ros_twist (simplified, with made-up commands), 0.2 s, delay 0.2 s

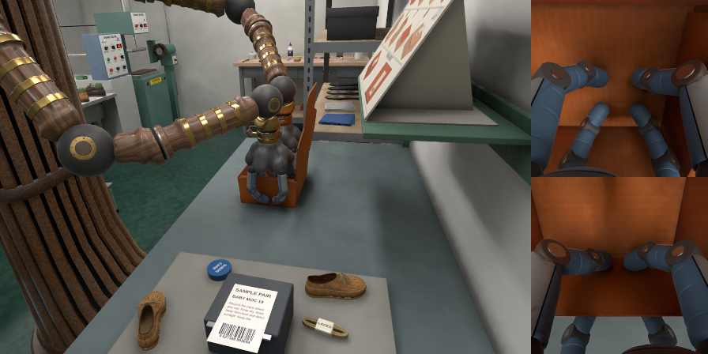R 663 19 30, 0 8 -100, 70 -71 -5, 26, tips 0 -26 176, 23 -2 173, -1 20 173, -21 -1 174. L 667 178 21, 0 0 -100, -70 72 0, 45, tips 0 32 179, 32 0 179, 0 -33 179, -32 -1 179. Base. Camera 855 -794 500, -22 87 -44, 97 23 -4

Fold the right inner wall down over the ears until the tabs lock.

right_twist: {linear: {x: 0.000, y: 0.000, z: 0.000}, angular: {x: 0.00, y: 0.00, z: 0.00}}
right_gripper: {position: 0.004}
right_thumb: {thumb_x: 0.000, thumb_y: 0.000, thumb_z: 0.000}
right_index: {index_x: -0.014, index_y: -0.004, index_z: -0.007}
right_middle: {middle_x: 0.005, middle_y: -0.013, middle_z: -0.003}
right_ring: {ring_x: 0.007, ring_y: -0.005, ring_z: -0.001}
left_twist: {linear: {x: 0.000, y: 0.000, z: 0.000}, angular: {x: 0.00, y: 0.00, z: 0.00}}
left_gripper: {position: 0.046}
left_thumb: {thumb_x: 0.000, thumb_y: 0.000, thumb_z: 0.000}
left_index: {index_x: 0.000, index_y: 0.000, index_z: 0.000}
left_middle: {middle_x: -0.005, middle_y: 0.003, middle_z: 0.000}
left_ring: {ring_x: 0.000, ring_y: 0.000, ring_z: 0.000}
cmd_vel: {linear: {x: 0.000, y: 0.000}, angular: {z: 0.00}}
